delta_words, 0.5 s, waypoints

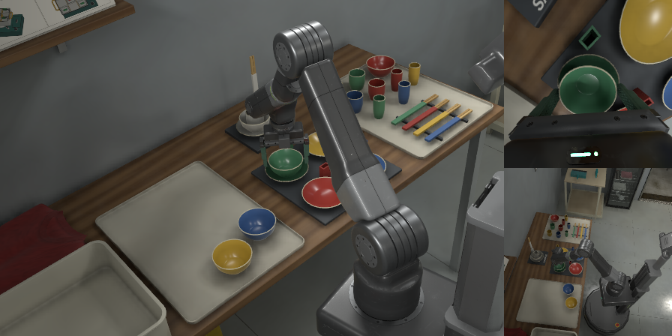R -15 1092 1357, -1 100 0, 100 1 1, 110. Base. Camera 1155, -7 63 77, 99 11 0

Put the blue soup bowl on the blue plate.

R left 8 up 34 near 24
